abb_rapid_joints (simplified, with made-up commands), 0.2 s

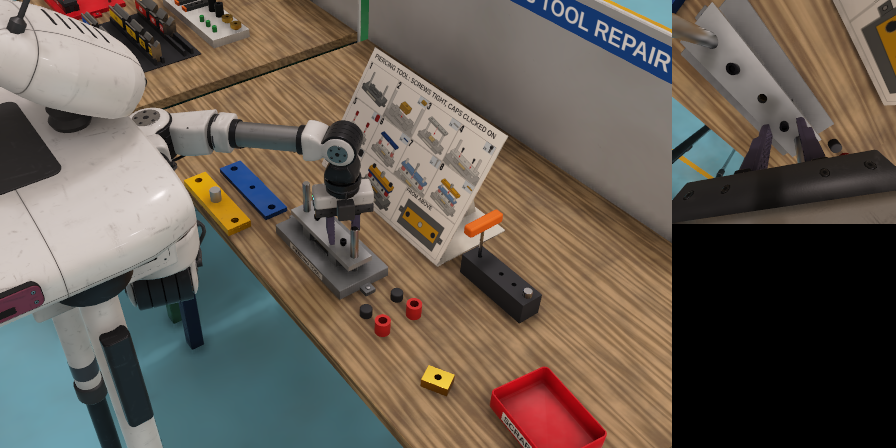R joints -73 90 86 122 88 93 66, 641 82 85, 0 0 -100, 90 -43 1, 35. Torso joints 663. Base. Camera -26 -871 1140, 42 62 -66, 82 -57 -1
MoveAbsJ [-72.8,89.5,85.8,122.3,88.2,93.5,65.8], v10, fine, tool0;
g_MoveTo 35.0;
Set_torso [663.3];
Set_base [0.0,0.0,0.0];

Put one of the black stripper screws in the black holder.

MoveAbsJ [-72.8,89.1,86.7,122.3,89.1,93.0,65.6], v40, fine, tool0;
